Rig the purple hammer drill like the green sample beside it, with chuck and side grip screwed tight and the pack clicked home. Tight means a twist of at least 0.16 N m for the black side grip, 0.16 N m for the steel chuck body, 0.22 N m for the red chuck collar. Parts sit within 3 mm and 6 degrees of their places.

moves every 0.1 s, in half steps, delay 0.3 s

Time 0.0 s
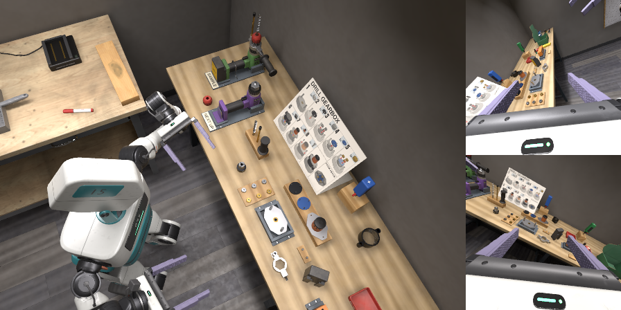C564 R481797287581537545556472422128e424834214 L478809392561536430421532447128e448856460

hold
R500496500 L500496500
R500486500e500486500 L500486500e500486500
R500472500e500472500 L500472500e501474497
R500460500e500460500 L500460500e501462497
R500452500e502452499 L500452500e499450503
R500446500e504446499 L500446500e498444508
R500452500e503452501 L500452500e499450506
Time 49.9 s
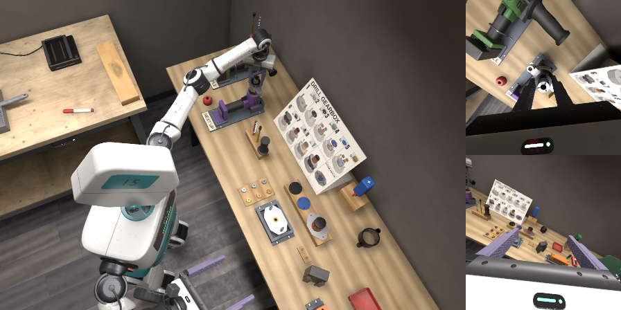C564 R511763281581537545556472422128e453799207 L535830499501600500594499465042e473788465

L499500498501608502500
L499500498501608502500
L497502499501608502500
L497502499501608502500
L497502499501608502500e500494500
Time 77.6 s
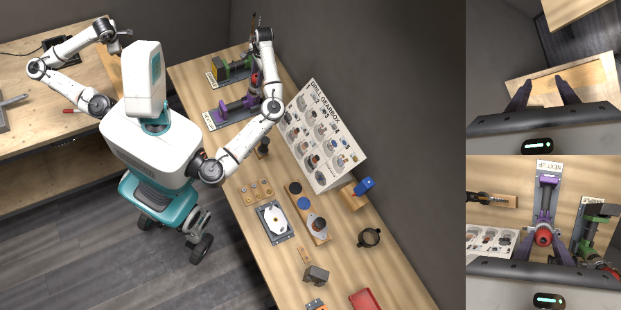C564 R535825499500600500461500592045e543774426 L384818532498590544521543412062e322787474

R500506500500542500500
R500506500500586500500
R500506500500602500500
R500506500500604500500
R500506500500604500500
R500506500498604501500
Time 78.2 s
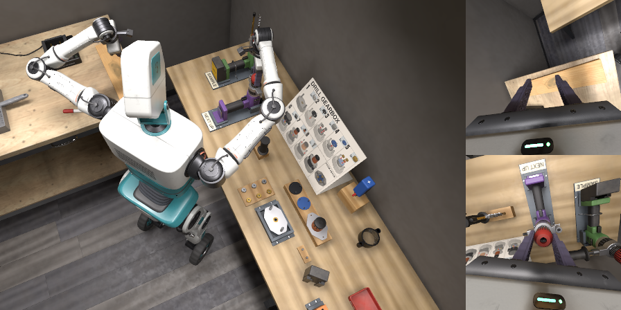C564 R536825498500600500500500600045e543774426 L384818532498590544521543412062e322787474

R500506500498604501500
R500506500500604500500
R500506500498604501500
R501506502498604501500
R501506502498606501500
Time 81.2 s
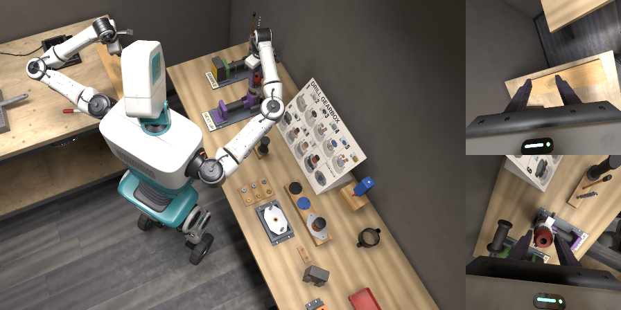C564 R535826498500600500445500416058e543774425 L384818532498590544521543412062e322787474

R501500502500392500500
R500500500500392500500
R500500500500392500500
R500500500500392500500
R500500500500392500500
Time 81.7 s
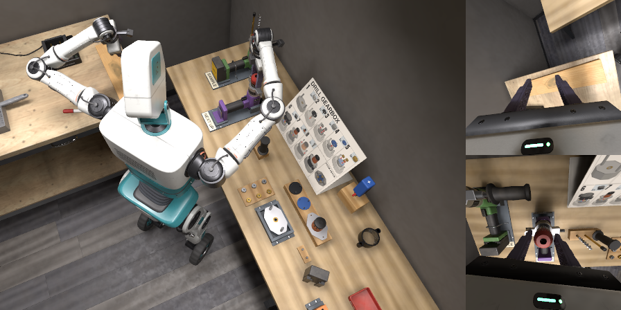C564 R535826499500600500543500410058e543774426 L384818532498590544521543412062e322787474

R500500500500392500500
R500498500501392502500
R500498500501392502500
R500500500500392500500
R500500500500392500500
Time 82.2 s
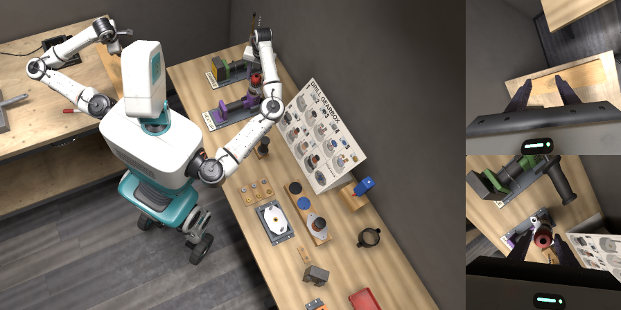C564 R535826499500600499598500479058e543774426 L384818532498590544521543412062e322787474

R500500500500392500500
R500500500500394500500
R500500500501394502500
R500500500501392502500
R500500500500392500500
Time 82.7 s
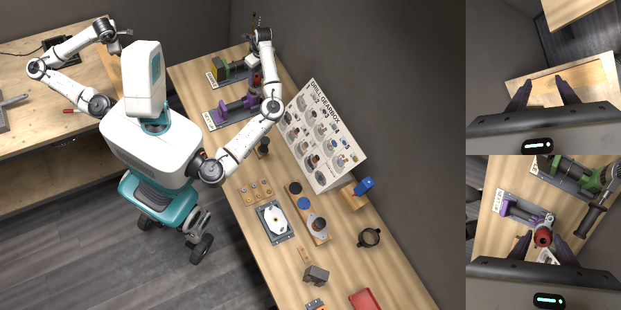C564 R535826499500600500569500572058e543775426 L384818532498590544521543412062e322787474

R500500500500392500500
R500500500500392500500
R500500500500392500500
R500498500500392500500
R500498500500392500500
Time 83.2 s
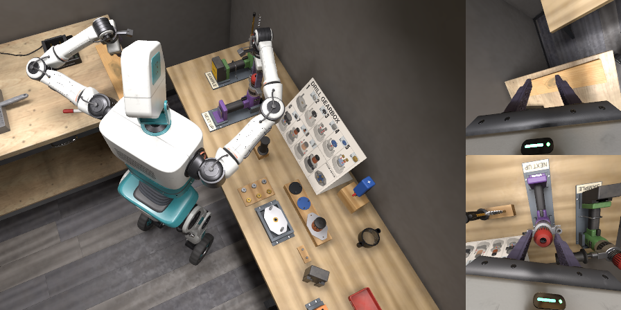C564 R535826499500600500475500597058e543775426 L384818532498590544521543412062e322787474

R500500500500392500500
R500500500500400500500
R500500500500438500500
R500500500500478500500
hold
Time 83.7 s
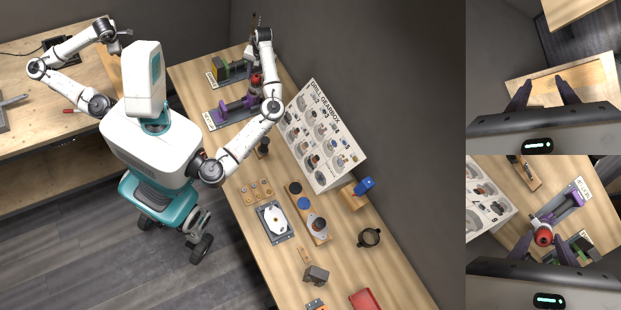C564 R536826498500600500405500531058e543775426 L384818532498590544521543412062e322787474

R500500500500500500472
hold
hold
hold
hold
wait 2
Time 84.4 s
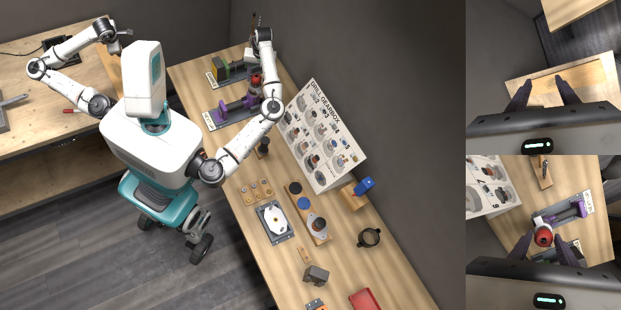C564 R536826498500600499401500512054e543775426 L384818532498590544521543412062e322787474

hold
R500500500500546500500
R500500500500590500500
R500500500500606500500
R500500500500608500500
R500500500500608500500
R500500500500608500500
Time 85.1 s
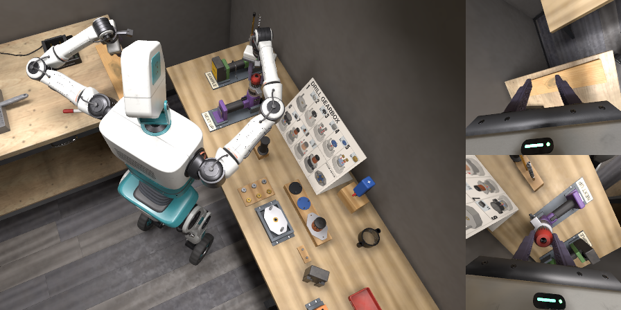C564 R535826499500600500415500553044e543775426 L384818532498590544521543412062e322787474

R500500500500608500500
R500500500500608500500
R500500500500608500500
R500500500499608498500
R500500500499608498500
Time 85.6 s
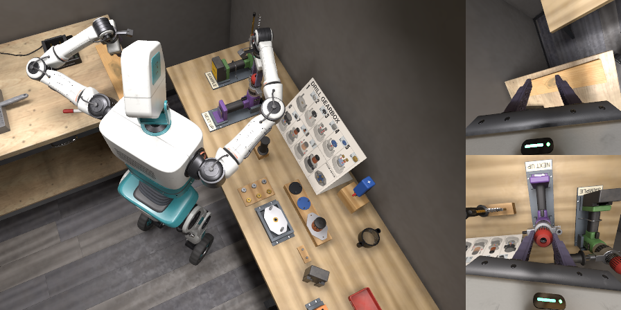C564 R535826499500600500490500599044e543775426 L384818532498590544521543412062e322787474

R500500500500608500500
R500500500500610500500
R500500500498610501500
R500500500498608501500
R500500500498608501500
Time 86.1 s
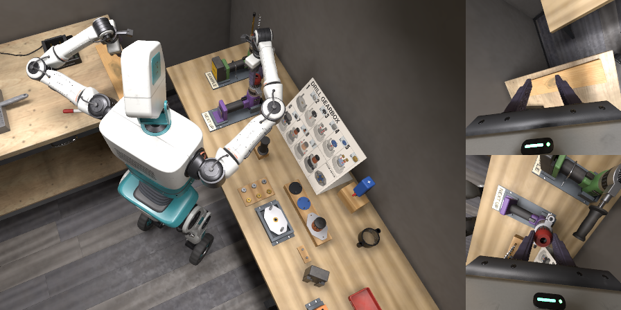C564 R535826498500600500579500561044e543775425 L384818532498590544521543412062e323787474

R500500500498608501500
R500500500498608501500
R500500500498608501500
R500500500498608501500
R500500500498608501500
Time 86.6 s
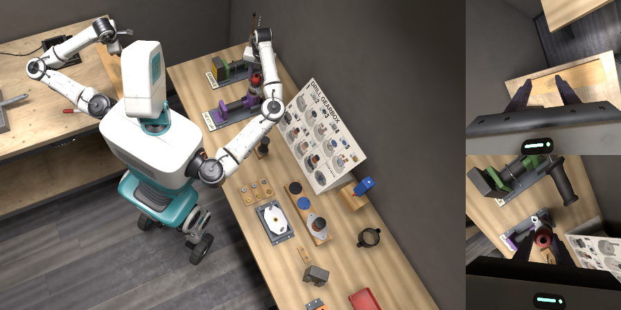C564 R535826498500600500593500464044e543775425 L384818532498590544521543412062e322787474

R500500500498608501500
R500500500498608501500
R500500500500610500500
R500500500500610500500
R500500500499608503500
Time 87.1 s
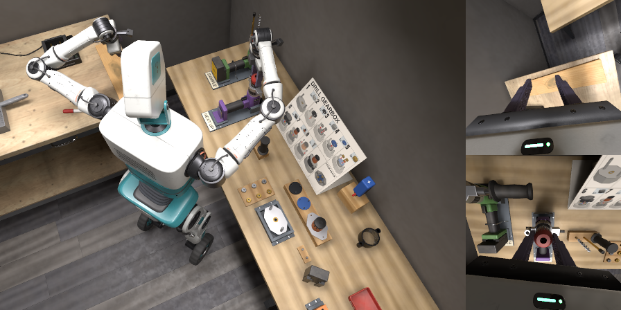C564 R535826499500600500519500402044e543774426 L384818532498590544521543412062e322787474

R500500500500608500500
R500500500500600500513
R500500500501562502500
R500500500500522500500
R500500500500504500500
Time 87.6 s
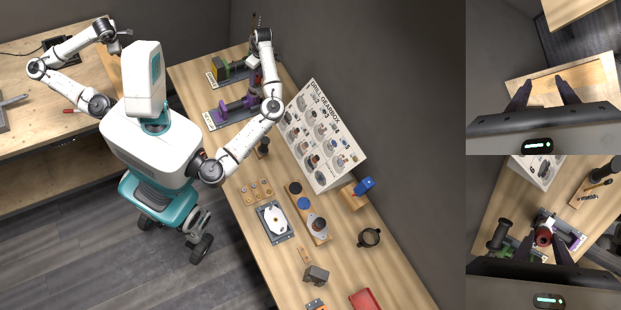C564 R535826499500600500426500433044e543774426 L384818532498590544521543412062e322787474

hold
hold
R500500500500492500500
R500500500500454500500
R500500500500414500500
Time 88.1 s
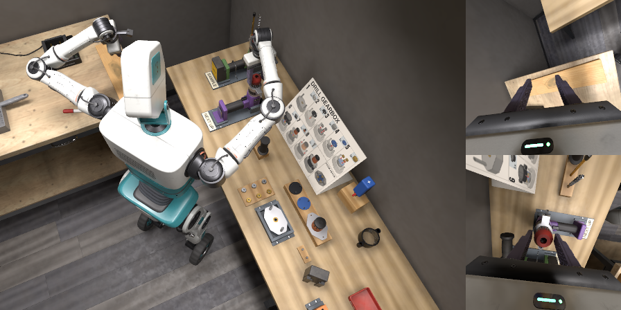C564 R535826498500600500410500456057e543774425 L384818532498590544521543412062e322787474

R500500500500396500500
R500500500500392500500
R500500500500392500500
R500500500500392500500
R500500500500392500500
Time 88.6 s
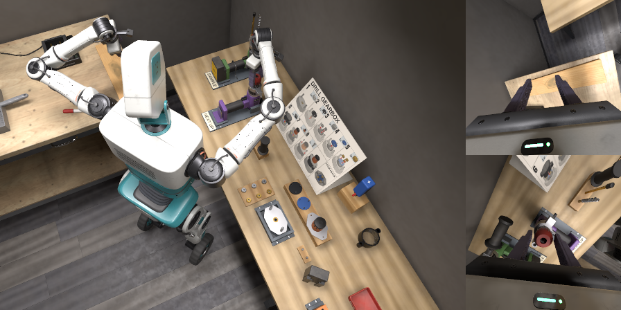C564 R536826498500600500445500417057e543774425 L384818532498590544521543412062e322787474

R500500500500392500500
R500500500500392500500
R500500500500392500500
R500500500500392500500
R500500500500392500500
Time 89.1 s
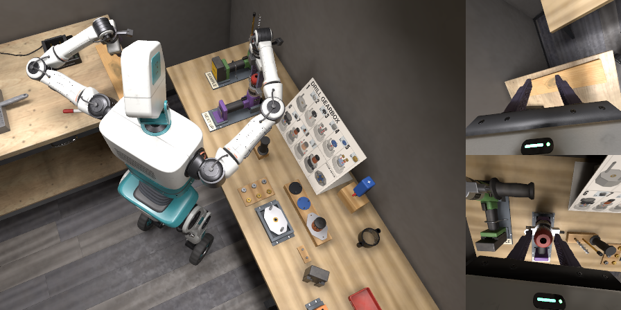C564 R536826498500600500542500409057e543774426 L384818532498590544521543412062e322787474

R500500500501392502500
R500500500501392502500
R500500500500392500500
R500500500500392500500
R500500500500392500500
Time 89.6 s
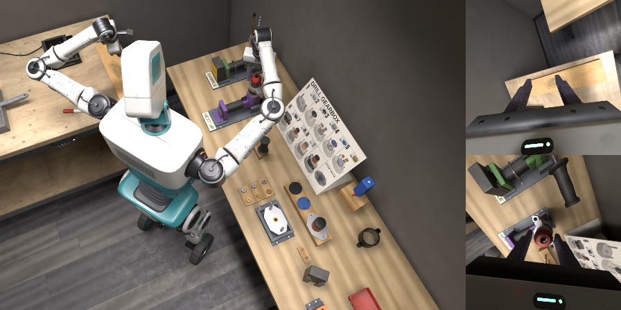C564 R535826498500600500599500489057e543775425 L384818532498590544521543412062e322787474

R500500500500394500500
R500500500500394500500
R500500500500392500500
R500500500500392500500
R500500500500392500500
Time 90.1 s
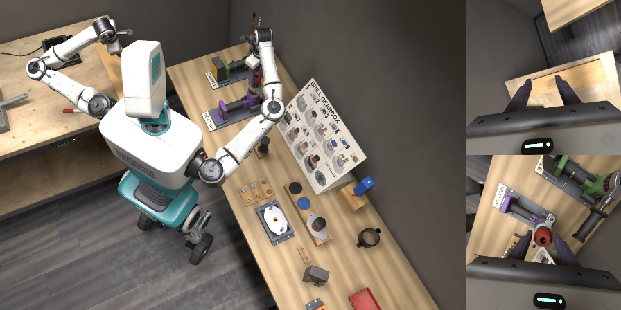C564 R536826498500600500562500578057e543775426 L384818532498590544521543412062e322787474

R500500500500392500500
R500500500500392500500
R500500500500392500500
R500500500500392500500
R500500500500392500500
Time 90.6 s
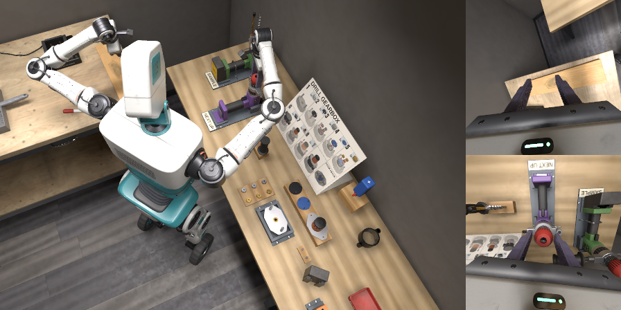C564 R536826498500600500466500594057e543775426 L384818532498590544521543412062e322787474

R500500500500400500500
R500500500500438500500
R500500500500478500500
hold
R500500500500500500472
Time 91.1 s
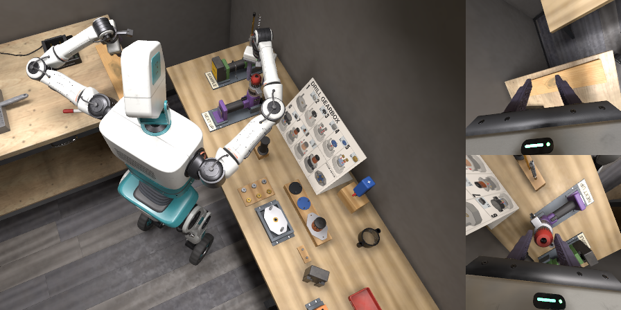C564 R535826498500600500403500523057e543775426 L384818532498590544521543412062e322787474

hold
hold
hold
R501500502
hold
hold
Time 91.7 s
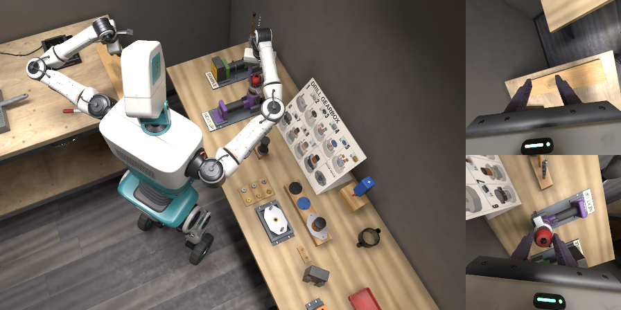C564 R535826498500600500401500513045e543775426 L384818532498590544521543412062e322787474

hold
R501500502500546500500
R501500502500590500500
R501500502500608500500
R501500502500610500500
R501500502500610500500
R501500502500610500500
